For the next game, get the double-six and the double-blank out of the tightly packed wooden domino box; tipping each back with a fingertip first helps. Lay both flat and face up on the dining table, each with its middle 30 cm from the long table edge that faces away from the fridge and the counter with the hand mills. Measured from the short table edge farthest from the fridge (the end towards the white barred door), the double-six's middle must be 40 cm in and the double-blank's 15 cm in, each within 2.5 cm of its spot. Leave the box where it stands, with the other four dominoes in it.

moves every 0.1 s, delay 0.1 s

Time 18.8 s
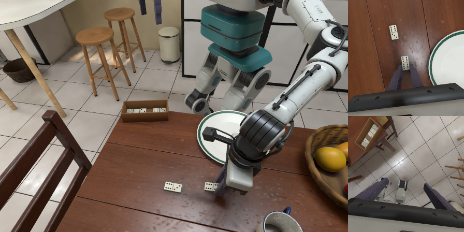C545 R474577474500600500447500585128e457524546 L527637310486599503527501596025e592558358

L501509500498500493500
L501505500499500496500
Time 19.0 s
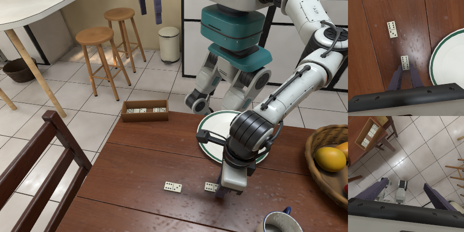C545 R475577474500600500447500585128e457524546 L528639310493600501527501596025e589559358

hold
L501503500
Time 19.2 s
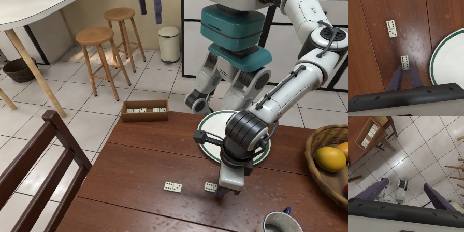C545 R475577474500600500447500585128e457524546 L528639310494600501527501596025e587559358

hold
L501503500501500499515
hold
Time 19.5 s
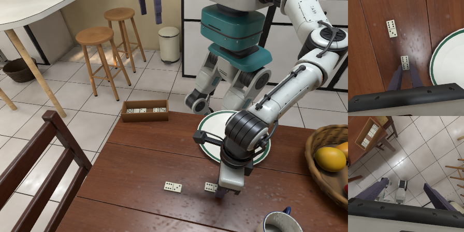C545 R475577474500600500447500585128e457524546 L528639310494600501527501596024e587559358

hold
hold
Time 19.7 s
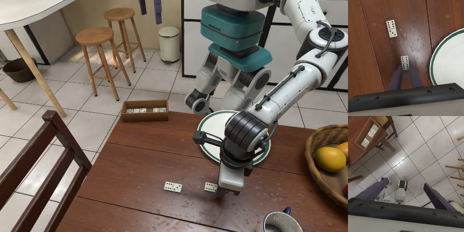C545 R474577474500600500447500585128e457524546 L528639310495600502527500596025e586559359

hold
hold
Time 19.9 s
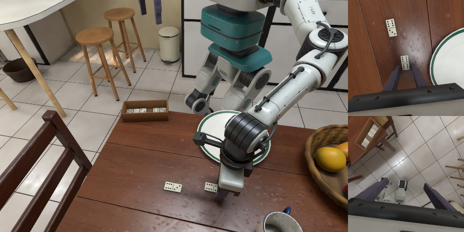C545 R474577474500600500447500585128e457524546 L528640310495600502527500596040e586559359

L500498500
L500489500
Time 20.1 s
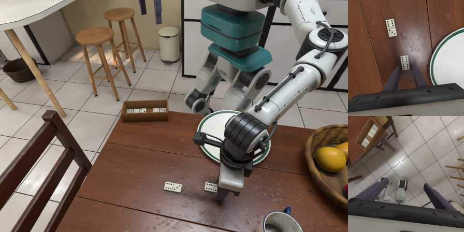C545 R474577474500600500447500585128e457524546 L528640310495600502527500596040e586559359

L499478501500500500522
L494467506
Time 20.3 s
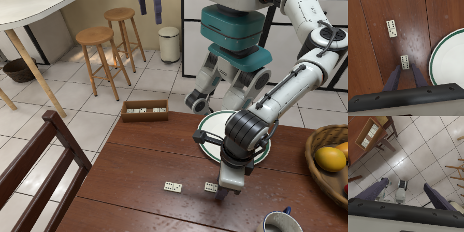C545 R474577474500600500447500585128e457524546 L528637311495600502527500596040e587559358

L488463514
L478475527500499500500
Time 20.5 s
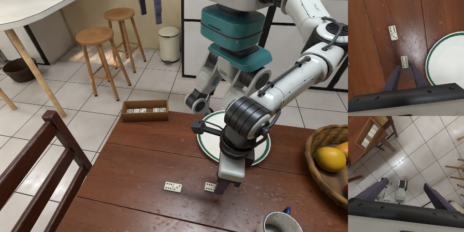C545 R475577474500600500447500585128e457524546 L525627314495600501527500596040e588555358

L470490537500497500500e495495500
L467498541500496499500
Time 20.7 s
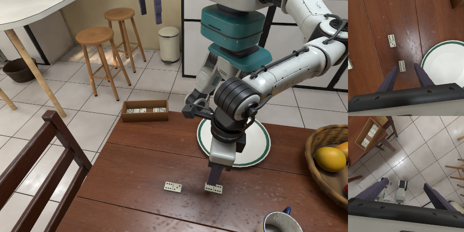C545 R475577474500600500447500585128e457524546 L521624319495600501526500597062e588554358

L466498541500497499500
L466498541501497499500
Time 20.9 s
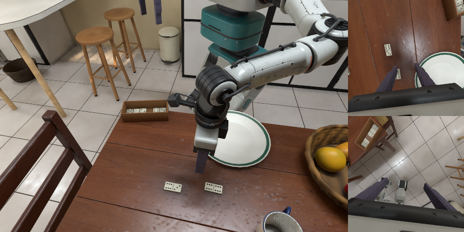C545 R475577474500600500447500585128e457524546 L513624328496600500523501597062e586554358

L466498542501496499500
L466498542500496499500
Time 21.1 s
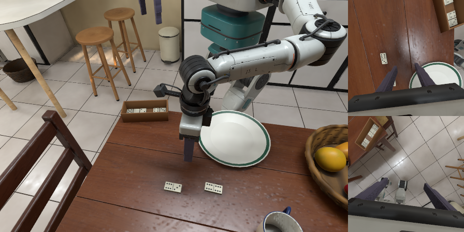C545 R475577474500600500447500585128e457524546 L506624337497600501520500598062e581554358

L466498541500497500500e472499507
L466498541500497500500e470498509
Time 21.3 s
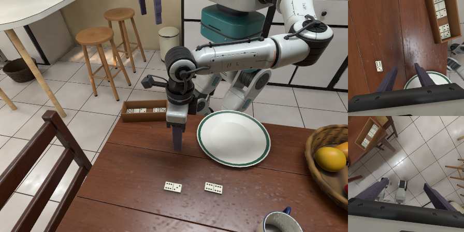C545 R474577474500600500447500585128e457524546 L496623349497600500517500599062e572554361

L466497541500497499500e468499512
L466497541501497499500e466501515
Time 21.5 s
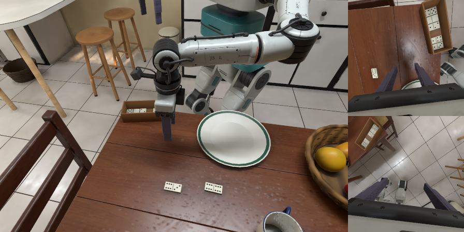C545 R475577474500600500447500585128e457524546 L491623356498600500515500599062e569554362

L466498541501496500500e467500516
L467498541500496500500
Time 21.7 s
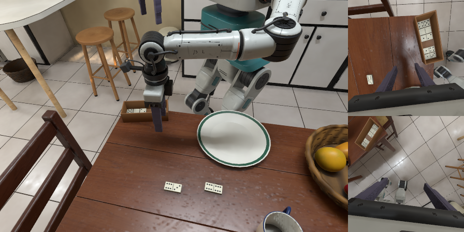C545 R474577474500600500447500585128e457524546 L483622365499600501512500599062e561554365

L466498541500497499500
L466497541500497499500
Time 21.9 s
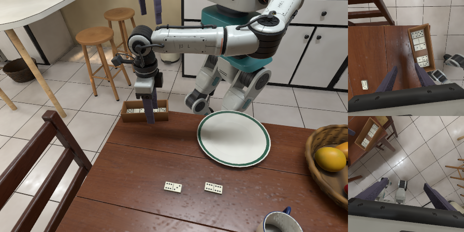C545 R474577474500600500447500585128e457524546 L476621374499600500509500600062e553554369

L466498541500496500500
L466498540499496500500
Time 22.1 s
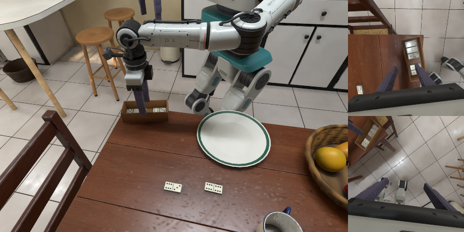C545 R474577474500600500447500585128e457524546 L468621383500600500506500600062e545554375

L469498538499497500500
L481498524
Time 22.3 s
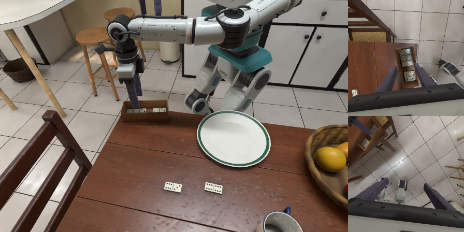C545 R474577474500600500447500585128e457524546 L461621392501600500504500600062e537554383

L493499507
L499500499
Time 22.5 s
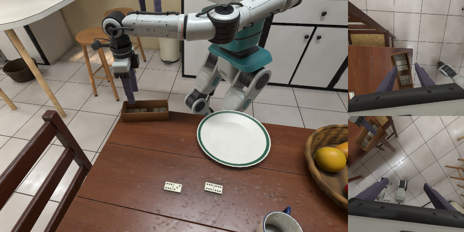C545 R474577474500600500447500585128e457524546 L457620396501600499503500600062e532554389

L500500500
L500503500
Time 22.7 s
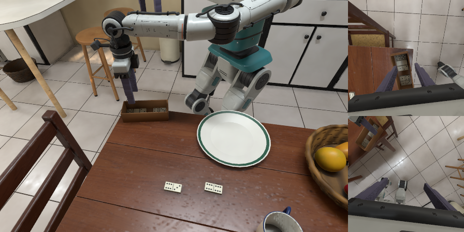C545 R475577474500600500447500585128e457524546 L457620396500600500503500600062e532554389

L499520498500498500500e501506502
L499537496500497500500e499514505
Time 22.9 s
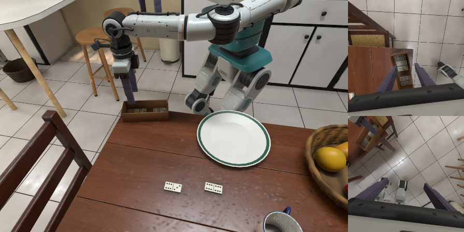C545 R475577474500600500447500585128e457524546 L457622396500600500502500600062e532554389

L499537497500498500500
L500527499
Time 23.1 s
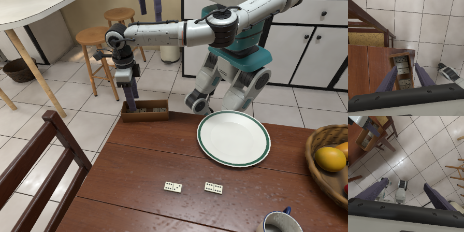C545 R475577474500600500447500585128e457524546 L457631395500600500500500600062e532557390

L500517500
L500511500
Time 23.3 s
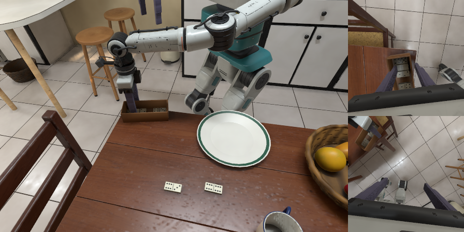C545 R475577474500600500447500585128e457524546 L457636395500600500500500600062e532560392

hold
L500502500
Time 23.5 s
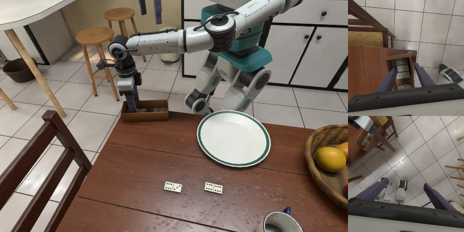C545 R475577474500600500447500585128e457524546 L457637395500600500500500600061e532561392

hold
L500502500501500500500
hold
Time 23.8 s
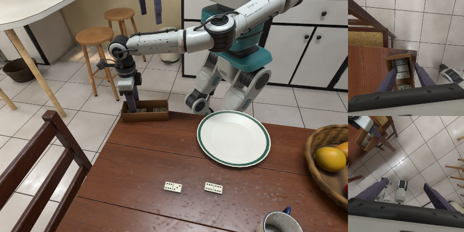C545 R475577474500600500447500585128e457524546 L457637395500600499500501600061e532561392

hold
L500502503
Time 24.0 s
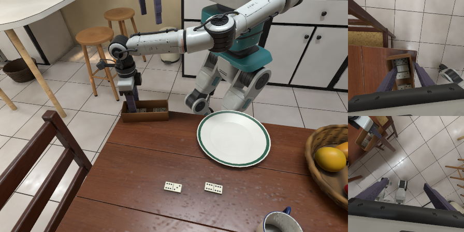C545 R475577474500600500447500585128e457524546 L457637395500600500500500600061e532561392

L500502505
L500503507
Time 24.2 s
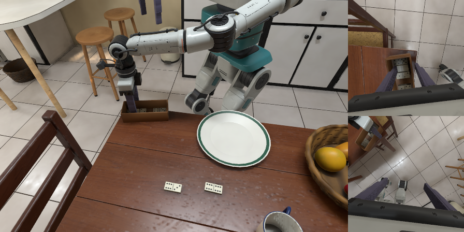C545 R475577474500600500447500585128e457524546 L457637395500600500499500600062e531561392

L501502506
L501500505
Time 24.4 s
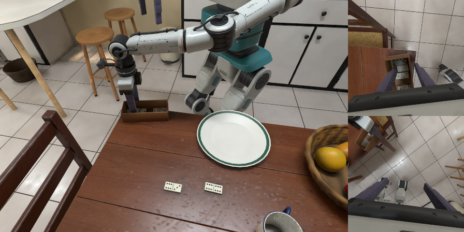C545 R475577474500600500447500585128e457524546 L457637396500600499500501600062e531561392

L501497501
L501496494
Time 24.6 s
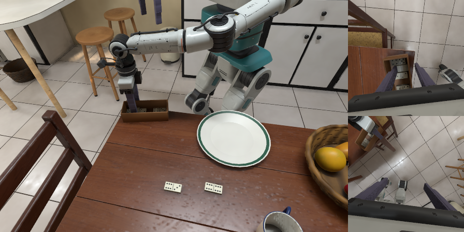C545 R474577474500600500447500585128e457524546 L457637397500600499500501600062e531561392

L501498487
L501503490
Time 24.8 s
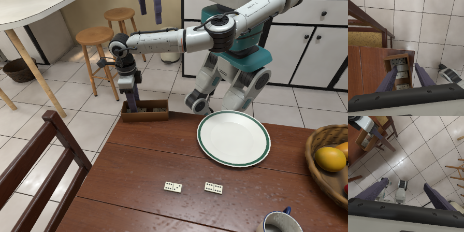C545 R474577474500600500447500585128e457524546 L457636396500600500500500600062e532561392

L500507496
L500506500
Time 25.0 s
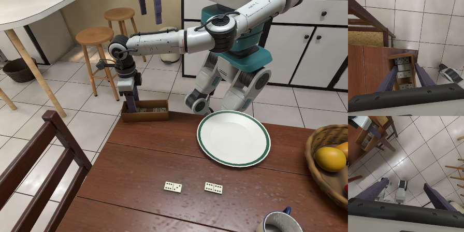C545 R475577474500600500447500585128e457524546 L457637393500600500500500600062e532561391

L500503502
hold
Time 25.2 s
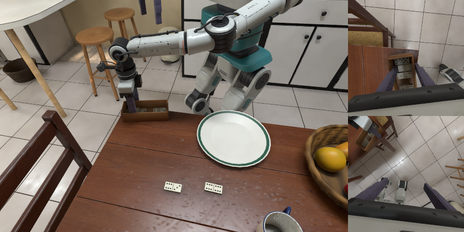C545 R474577474500600500447500585128e457524546 L457638393500600500500500600062e532562392

hold
hold
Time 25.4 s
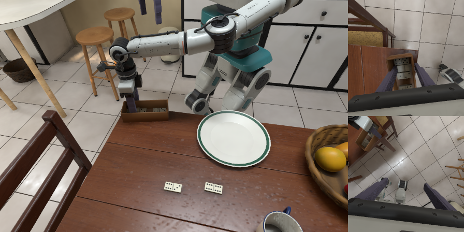C545 R474577474500600500447500585128e457524546 L457638394500600500500500600062e532562392

L500500500500500500493
hold
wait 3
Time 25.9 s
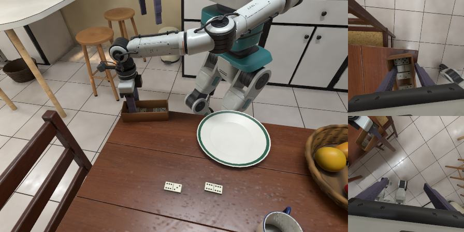C545 R475577474500600500447500585128e457524546 L457638394500600500500500600062e532562392

hold
L500499498496500500500
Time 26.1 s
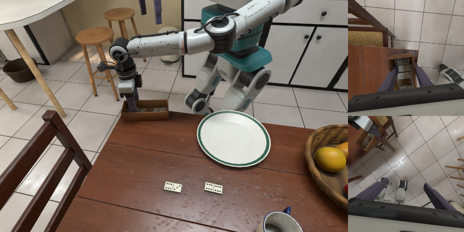C545 R475577474500600500447500585128e457524546 L457638394500600500500500600055e532562392

L500497495489500500500
L500496494484500500500
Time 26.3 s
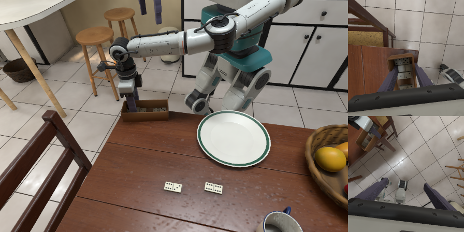C545 R475577474500600500447500585128e457524546 L457638393500600498500502600055e532562392

L500496494483500500500
L500496495483500500500e493493508
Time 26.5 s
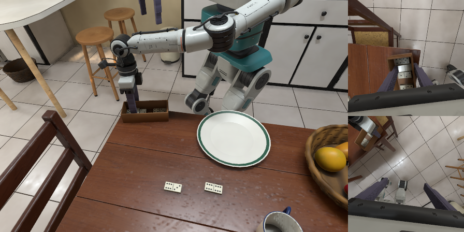C545 R474577474500600500447500585128e457524546 L457637392500599486500514599056e531561392

L500496498484500500500
L500496501484500500500
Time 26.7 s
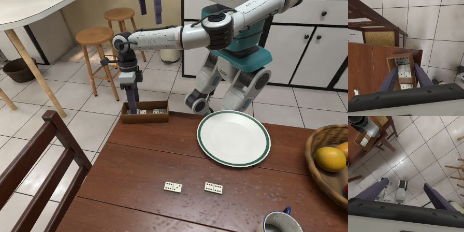C545 R475577474500600500447500585128e457524546 L457637391500596473500527596056e530559394

L500497505484500500500
L500497506487500500500
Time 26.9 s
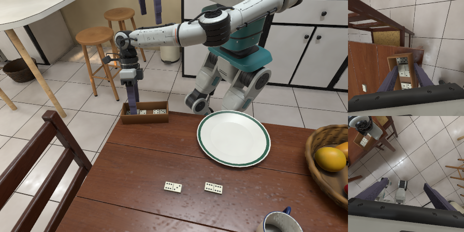C545 R474577474500600500447500585128e457524546 L457636391500592461500539592056e528559397

L500499505491500500500
L500499503495500499500
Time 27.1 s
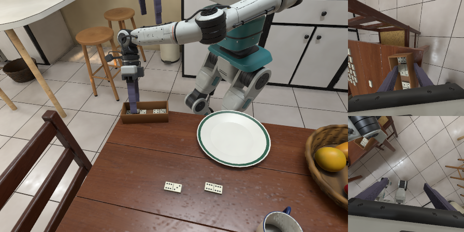C545 R475577474500600500447500585128e457524546 L457635392500587451500549587056e526559400

L500499503
L500499504500500500500
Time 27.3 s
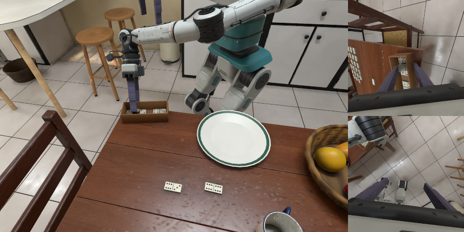C545 R475577474500600500447500585128e457524546 L457634393500585447500553585055e525559402

L501498505
L500497505
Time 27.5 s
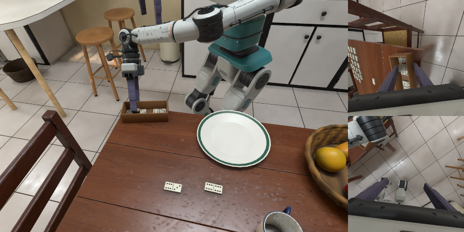C545 R474577474500600500447500585128e457524546 L457634393500585447500553585055e525559403

L500497504
L500498505
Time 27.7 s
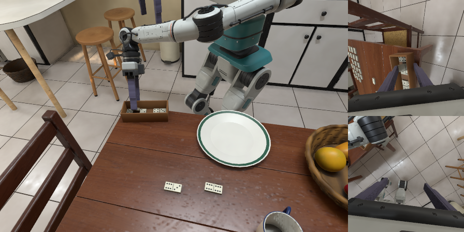C545 R475577474500600500447500585128e457524546 L457633394500585447500553585055e525559403

L500498505
L500498506
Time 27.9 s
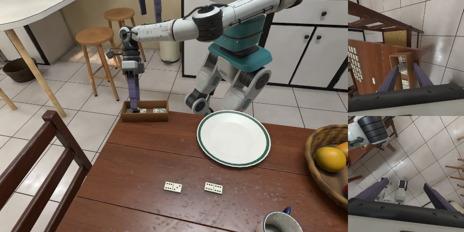C545 R475577474500600500447500585128e457524546 L457633395500585447500553585055e525558403

L500497507
L500497508
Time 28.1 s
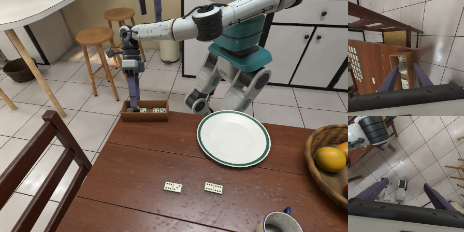C545 R474577474500600500447500585128e457524546 L457632397500585447500553585055e525558403

L500498508
L500499508
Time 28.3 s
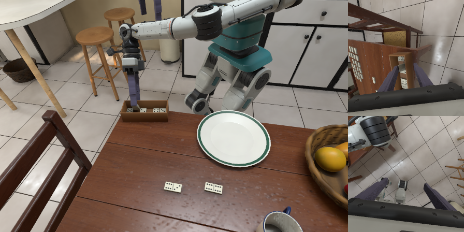C545 R475577474500600500447500585128e457524546 L457631399500585447500553585055e524558405

L500500508
L500500508
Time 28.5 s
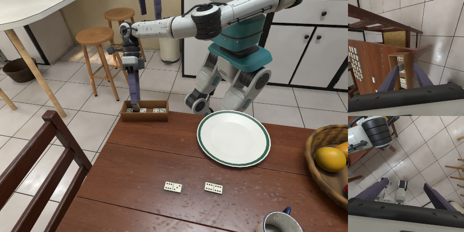C545 R475577474500600500447500585128e457524546 L457631400500585447500553585055e524558405

L500501508
L500499506503500500500
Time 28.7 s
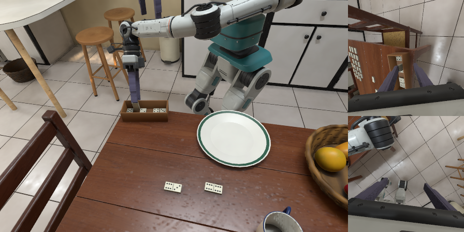C545 R475577474500600500447500585128e457524546 L457631402500585447500553585055e524558406

L500496504506500500500
L500493499510500500500
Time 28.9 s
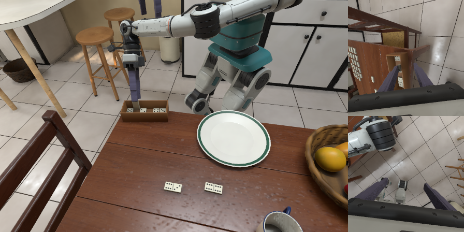C545 R475577474500600500447500585128e457524546 L457631404500586448500552586055e523558406

L500493497514500500500
L500493495516500500500e508493479
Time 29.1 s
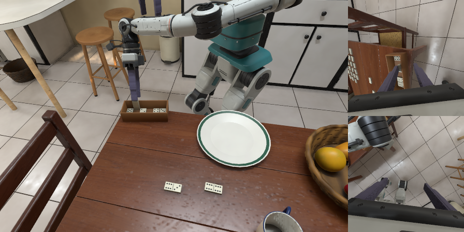C545 R474577474500600500447500585128e457524546 L457629404500589454500546589055e525557403

L499493495516500500500
L499492495516500500500
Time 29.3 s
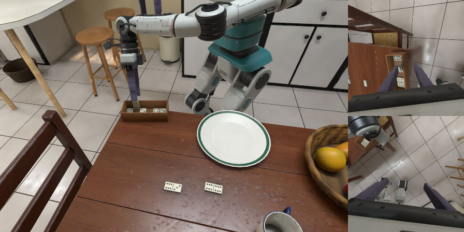C545 R475577474500600500447500585128e457524546 L457628403500594465500535594055e527555398

L500493495516500500500
L501493495516500500500
